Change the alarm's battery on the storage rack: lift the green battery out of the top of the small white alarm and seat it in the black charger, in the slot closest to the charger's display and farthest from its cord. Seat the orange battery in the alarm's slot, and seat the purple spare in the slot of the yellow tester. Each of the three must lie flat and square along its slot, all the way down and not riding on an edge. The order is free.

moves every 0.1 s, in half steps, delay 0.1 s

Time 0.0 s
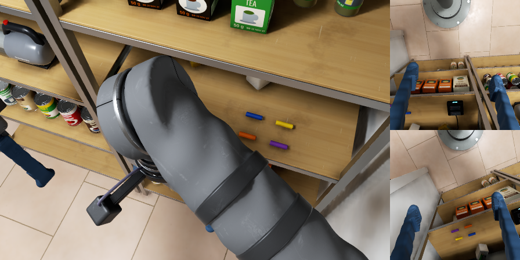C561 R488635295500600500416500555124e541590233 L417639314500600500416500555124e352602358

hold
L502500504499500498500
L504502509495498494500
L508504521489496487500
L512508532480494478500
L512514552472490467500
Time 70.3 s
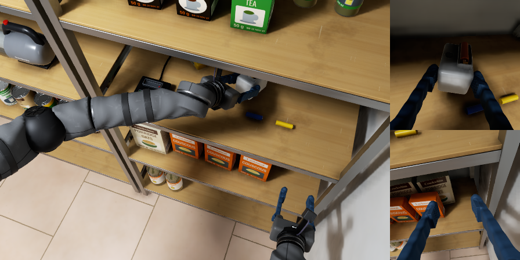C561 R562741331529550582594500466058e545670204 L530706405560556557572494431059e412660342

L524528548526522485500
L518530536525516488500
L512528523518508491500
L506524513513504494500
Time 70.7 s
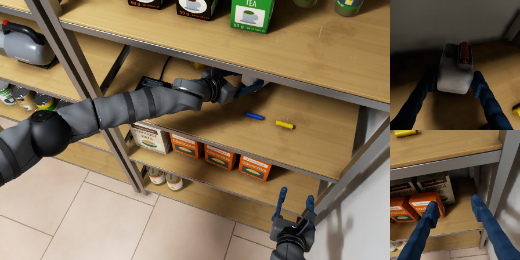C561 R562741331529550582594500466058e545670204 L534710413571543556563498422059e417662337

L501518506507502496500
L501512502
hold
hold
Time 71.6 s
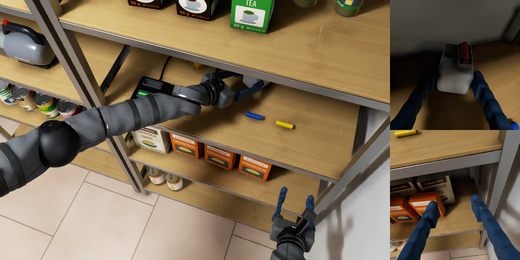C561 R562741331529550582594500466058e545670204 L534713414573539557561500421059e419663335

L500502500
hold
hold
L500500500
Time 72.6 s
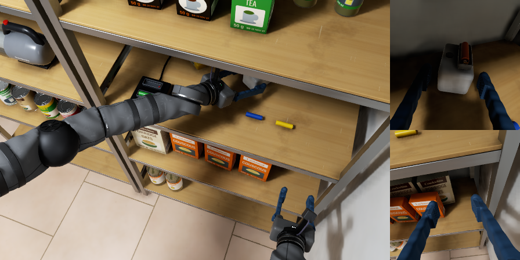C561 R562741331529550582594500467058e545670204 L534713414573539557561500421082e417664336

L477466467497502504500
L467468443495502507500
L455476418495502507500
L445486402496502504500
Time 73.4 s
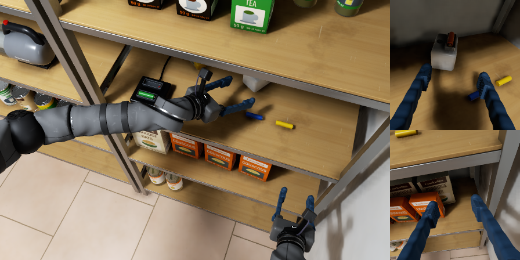C561 R562741331529549582594500467058e545670204 L522706394572543555561500421082e391674347

L478492473504498496500
L486494485
hold
L496498497501500497500
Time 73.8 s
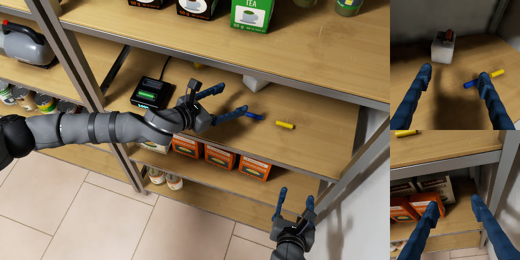C561 R562741331529550582594500467058e545670204 L518705390572540557562500421082e387676346

hold
hold
L500500500500500500500
hold
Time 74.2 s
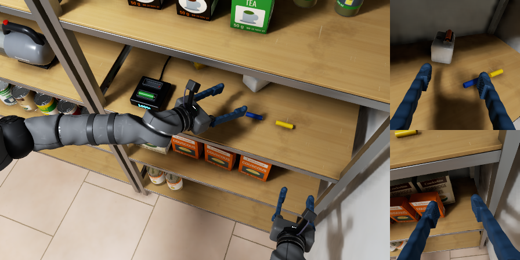C561 R562741331529550582594500466058e545670204 L518705389573539557562500421082e387677346

hold
hold
hold
hold
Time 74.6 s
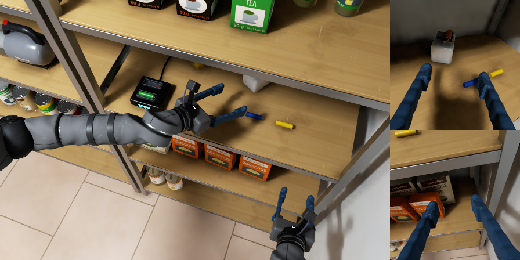C561 R562741331529550582594500466058e545670204 L518705389573539557562500421082e387677346

hold
hold
hold
hold
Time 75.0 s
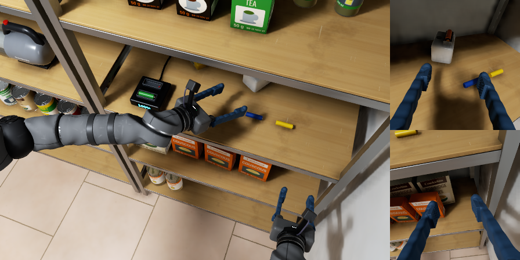C561 R562741331529550582594500466058e545670204 L518705389573539557562500421082e387677346

done
